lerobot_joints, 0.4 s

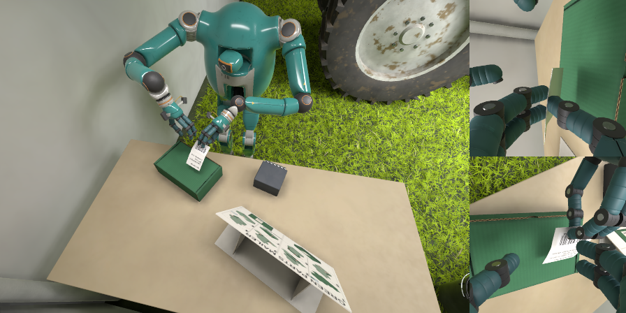R joints 71 53 -43 93 86 -83 -18, 537 -137 221, 18 37 -91, 34 84 41, 59, tips 0 -39 145, 12 38 147, -12 38 147. L joints 58 32 -59 108 5 -52 63, 548 -67 180, 77 -53 -36, -33 15 -93, 0, tips 0 7 144, 12 -6 146, -12 -7 146. Torso joints 483. Base. Camera 1067 164 898, -55 -10 -83, -17 99 0
{"right_j1.pos": 70.7, "right_j2.pos": 53.0, "right_j3.pos": -43.5, "right_j4.pos": 93.1, "right_j5.pos": 85.7, "right_j6.pos": -82.7, "right_j7.pos": -17.6, "right_grip.pos": 47, "right_thumb_x.pos": 0.0, "right_thumb_y.pos": -38.5, "right_thumb_z.pos": 145.5, "right_index_x.pos": 11.5, "right_index_y.pos": 37.5, "right_index_z.pos": 146.6, "right_middle_x.pos": -11.5, "right_middle_y.pos": 37.8, "right_middle_z.pos": 146.5, "left_j1.pos": 57.8, "left_j2.pos": 31.7, "left_j3.pos": -59.2, "left_j4.pos": 107.5, "left_j5.pos": 5.0, "left_j6.pos": -52.1, "left_j7.pos": 62.6, "left_grip.pos": 0, "left_thumb_x.pos": 0.0, "left_thumb_y.pos": 6.6, "left_thumb_z.pos": 144.4, "left_index_x.pos": 11.5, "left_index_y.pos": -6.2, "left_index_z.pos": 146.0, "left_middle_x.pos": -11.5, "left_middle_y.pos": -6.9, "left_middle_z.pos": 145.9, "t1.pos": 482.9, "forward.pos": 0.0, "left.pos": 0.0, "turn_left.pos": 0.0}

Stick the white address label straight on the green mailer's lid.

{"right_j1.pos": 75.0, "right_j2.pos": 51.9, "right_j3.pos": -43.4, "right_j4.pos": 76.7, "right_j5.pos": 90.3, "right_j6.pos": -88.2, "right_j7.pos": -25.7, "right_grip.pos": 47, "right_thumb_x.pos": 0.0, "right_thumb_y.pos": -39.5, "right_thumb_z.pos": 145.7, "right_index_x.pos": 11.5, "right_index_y.pos": 37.4, "right_index_z.pos": 146.7, "right_middle_x.pos": -11.5, "right_middle_y.pos": 37.2, "right_middle_z.pos": 146.7, "left_j1.pos": 59.0, "left_j2.pos": 19.9, "left_j3.pos": -61.4, "left_j4.pos": 95.4, "left_j5.pos": -3.4, "left_j6.pos": -47.7, "left_j7.pos": 64.5, "left_grip.pos": 0, "left_thumb_x.pos": 0.0, "left_thumb_y.pos": 0.3, "left_thumb_z.pos": 141.8, "left_index_x.pos": 11.5, "left_index_y.pos": 2.8, "left_index_z.pos": 142.0, "left_middle_x.pos": -11.5, "left_middle_y.pos": -0.5, "left_middle_z.pos": 143.2, "t1.pos": 483.2, "forward.pos": 0.0, "left.pos": 0.1, "turn_left.pos": 0.0}
